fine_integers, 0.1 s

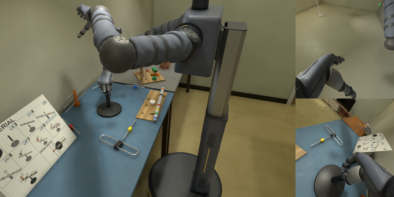R 509 65 135, 0 0 -100, -12 99 0, 0, tips 19 40 122, 23 53 124, 6 55 123, -10 43 56, -22 42 51. L 547 165 546, 79 -10 -61, -26 84 -48, 96, tips 15 12 123, 21 -106 124, 4 -106 125, -13 -107 122, -28 -104 102. Camera -51 993 792, 27 -79 -55, -95 -32 0
50872,6468,13549,-1923,31351,-29,0,1886,4032,12203,2266,5308,12421,611,5520,12315,-1007,4273,5574,-2181,4158,5102,54737,16493,54554,-5813,21833,-4268,9600,1505,1198,12309,2110,-10568,12423,396,-10622,12529,-1255,-10689,12155,-2814,-10440,10220

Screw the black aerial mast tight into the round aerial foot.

50985,6487,13531,-1939,31354,-45,9,1666,4551,12103,2272,4880,12309,609,5227,12309,-1038,4263,5571,-2124,4116,5185,54779,16532,54521,-5816,21837,-4267,9600,1501,1195,12310,2112,-10562,12425,395,-10616,12531,-1257,-10692,12153,-2815,-10437,10222
